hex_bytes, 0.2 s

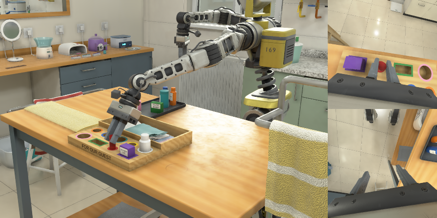R 103 370 2030, 0 100 -1, -29 -1 -96, 75. L -170 485 1177, -42 82 -39, -69 -1 72, 21. Base. Camera 553, 0 31 95, 100 -1 0

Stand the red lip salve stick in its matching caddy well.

80080080080080080051B7E47FC828800800800D5D800800800
